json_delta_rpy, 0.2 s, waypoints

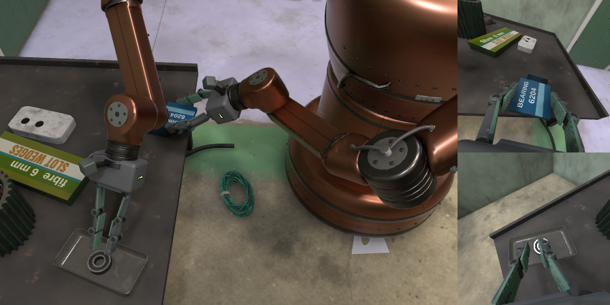R 738 -412 86, 68 8 -73, 12 -99 0, 23. L 360 -472 74, 18 -82 -55, -97 -23 4, 80. Camera 951 -13 861, -54 -29 -79, -47 88 0

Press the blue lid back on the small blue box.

{"right": {"position": {"x": -39.6, "y": -4.5, "z": 35.2}, "rotation": {"roll": 0.0, "pitch": 0.1, "yaw": 0.1}, "grip": 0.36}, "left": {"position": {"x": 5.6, "y": -42.7, "z": 1.3}, "rotation": {"roll": -4.0, "pitch": 2.4, "yaw": -0.1}, "grip": 0.56}}
